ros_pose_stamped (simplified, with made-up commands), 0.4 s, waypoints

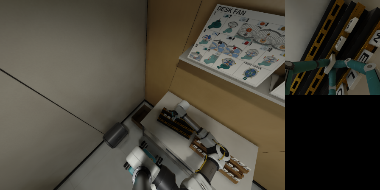R 535 38 123, 0 1 -100, 99 14 0, 3, tips 0 -13 198, 4 3 197, -5 2 197. Base. Camera 36 43 1127, 41 37 -83, 67 -74 0
pose: {position: {x: 0.5351, y: 0.0376, z: 0.1227}, orientation: {x: -0.655, y: -0.756, z: -0.003, w: 0.002}}
gripper: {position: 0.0027}
thumb: {thumb_x: 0.0000, thumb_y: -0.0130, thumb_z: 0.1978}
index: {index_x: 0.0039, index_y: 0.0027, index_z: 0.1968}
middle: {middle_x: -0.0050, middle_y: 0.0025, middle_z: 0.1967}
base: {forward: 0.0000, left: 0.0000, turn_left: 0.000}

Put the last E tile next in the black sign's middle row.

pose: {position: {x: 0.5359, y: 0.0406, z: 0.1196}, orientation: {x: -0.646, y: -0.763, z: -0.001, w: 0.005}}
gripper: {position: 0.0331}
thumb: {thumb_x: 0.0000, thumb_y: 0.0191, thumb_z: 0.1838}
index: {index_x: -0.0093, index_y: -0.0230, index_z: 0.1848}
middle: {middle_x: 0.0111, middle_y: -0.0225, middle_z: 0.1837}
base: {forward: 0.0000, left: -0.0001, turn_left: 0.000}
